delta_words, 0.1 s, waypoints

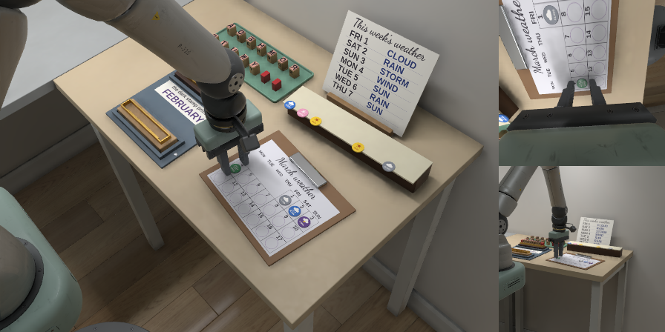R -91 744 590, 0 100 0, -84 0 -54, 29. Camera 1548, -7 79 61, 100 9 0

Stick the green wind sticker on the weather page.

R left 1 down 1 tipaway 0 close 29
